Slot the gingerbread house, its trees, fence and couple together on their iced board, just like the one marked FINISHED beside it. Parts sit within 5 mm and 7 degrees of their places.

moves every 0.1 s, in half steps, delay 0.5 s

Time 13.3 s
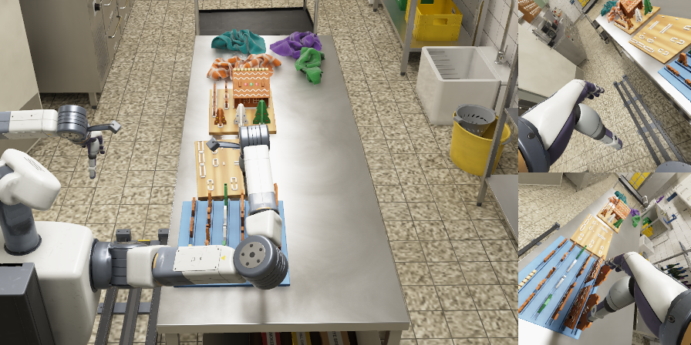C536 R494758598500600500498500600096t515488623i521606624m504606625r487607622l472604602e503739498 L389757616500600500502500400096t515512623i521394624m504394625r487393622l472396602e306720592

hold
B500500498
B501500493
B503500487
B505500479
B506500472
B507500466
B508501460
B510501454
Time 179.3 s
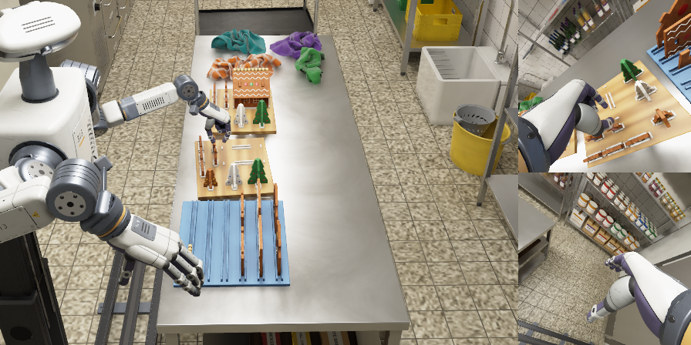C536 R461687434500600500600500501096t515488623i521606624m504606625r487607622l472604602e361668427 L470795702497600500401497486010t515472624i515435625m506457574r490460565l478461559e372758672

L533510393501506498500
L533514393499506497500
L535518393499506497500
L531524405500506500500
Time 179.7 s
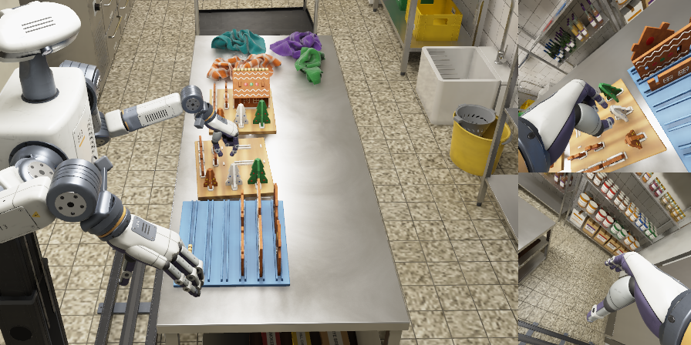C536 R461687434500600500600500501096t515488623i521606624m504606625r487607622l472604602e361668427 L477794679498600500401498490010t515472624i515435625m506457574r490460565l478461559e374763667

L526528416500506500500
L518532436
L512534458
L506526479498502499500
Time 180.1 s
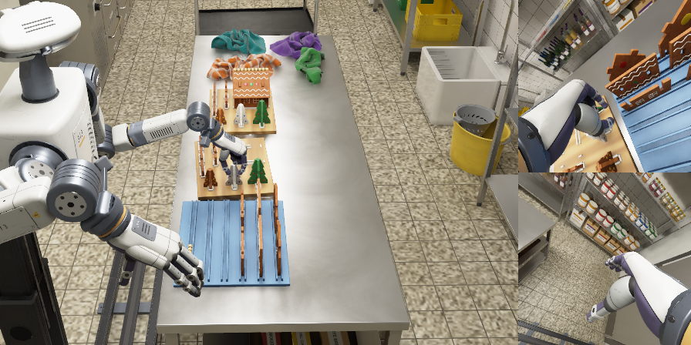C536 R461687434500600500600500501096t515488623i521606624m504606625r487607622l472604602e361668427 L484796657500600500400500494010t515472624i515435625m506457574r490460565l478461559e380769658

L503514493
hold
hold
hold
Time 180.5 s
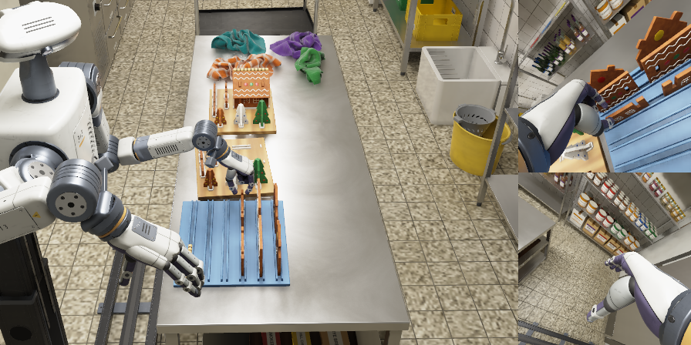C536 R461687434500600500600500501096t515488623i521606624m504606625r487607622l472604602e361668427 L489802641500600500400500497010t515472624i515435625m506457574r490460565l478461559e385773650

L500510500
L500522500
L498528499
L500526500
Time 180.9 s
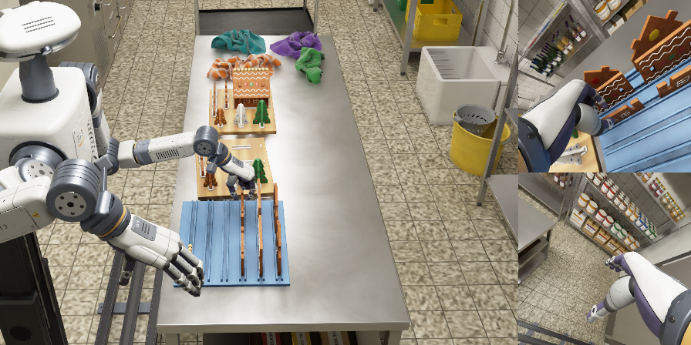C536 R461687434500600500600500501096t515488623i521606624m504606625r487607622l472604602e361668427 L490805639500600500400500498010t515472624i515435625m506457574r490460565l478461559e386774648

L500520500
L500516500
L500510500
L500504500501498498500
hold
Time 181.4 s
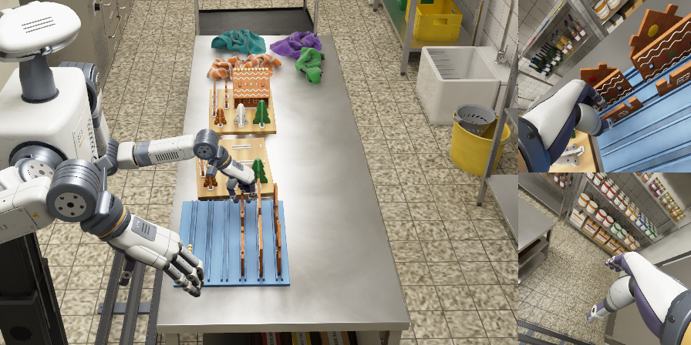C536 R461687434500600500600500501096t515488623i521606624m504606625r487607622l472604602e361669427 L490809639500600500400500498010t515472624i515435625m506457574r490460565l478461559e385774647

hold
Lt500496500i501505500
hold
Lt500496500i501506500
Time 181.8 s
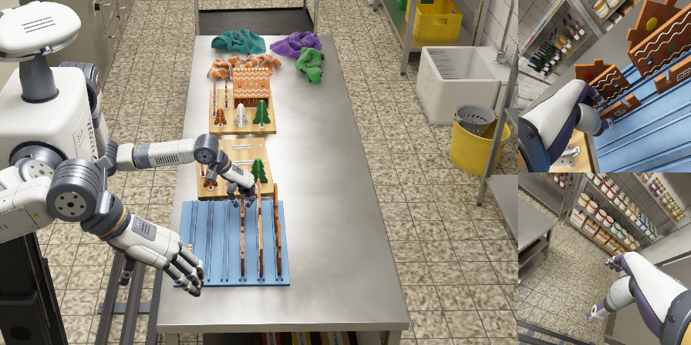C536 R461687434500600500600500501096t515488623i521606624m504606625r487607622l472604602e361669427 L490812639500600500400500498010t515472624i515435625m506457574r490460565l478461559e384774646

Lt500497500i500505500
Lt500497500i500505500
Lt500497500i501506500
Lt500497500i501506500
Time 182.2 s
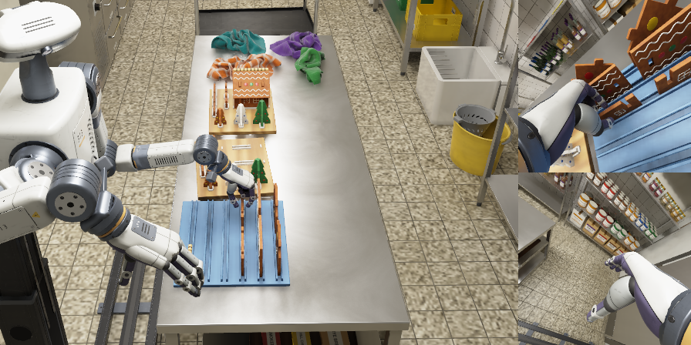C536 R461687434500600500600500501096t515488623i521606624m504606625r487607622l472604602e361668427 L490812639501600500400501497007t515470624i515437626m506457574r490460565l478461559e384775646

Li500503500
Lt500497499i500505498
Lt501492497i502509496m500500498r500499498l501500498
L500498500t501488496i502510495m500500497r500500497
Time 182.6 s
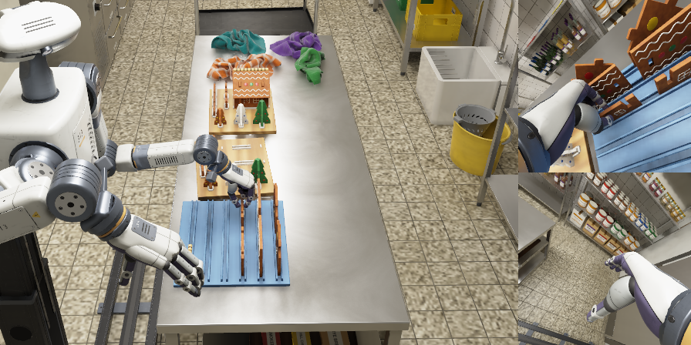C536 R461687434500600500600500501096t515488623i521606624m504606625r487607622l472604602e361668427 L490812639501600500400501497001t515466624i516443626m506457574r490460565l478461559e384775646

L500484500t501486495i501508496m500500497r500500497l501499497
L501464503i501508496m500500497r500500497
L501442509500496500500t501489497m500500497r500500497l501500498
L500426517500490500500i502511496m500500497r500500497l500500498
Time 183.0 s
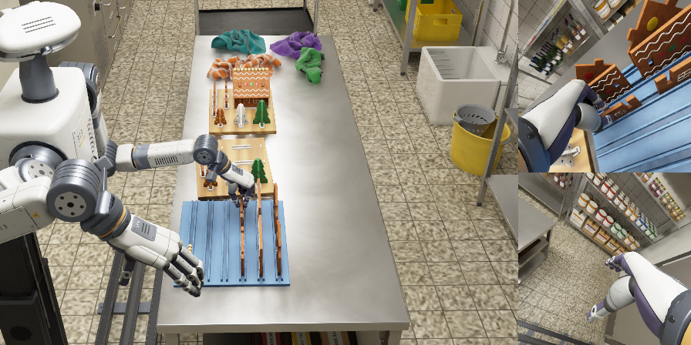C536 R461687434500600500600500501096t515488623i521606624m504606625r487607622l472604602e361668427 L490812639501600500400501497000t515466625i516446626m506457574r490460565l478461559e384775646

L500418534500478500500
L499420553500468500500m500500497r500499497l500500498
L498430566500464500500
L498440572500462500500m500500497r500499498l500499498
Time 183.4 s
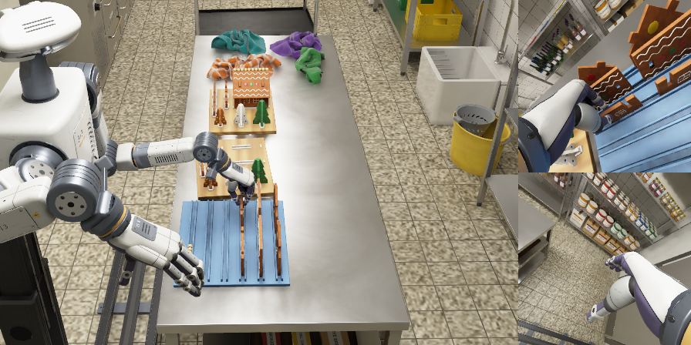C536 R461687434500600500600500501096t515488623i521606624m504606625r487607622l472604602e361669427 L490809639501600500400501497000t515464623i516446626m506457570r490460562l479460556e384774647

L497450578500462500500
L498456581502462501500
L499462585502462501500m500499498r500499499l500499499
L498466587502462501500
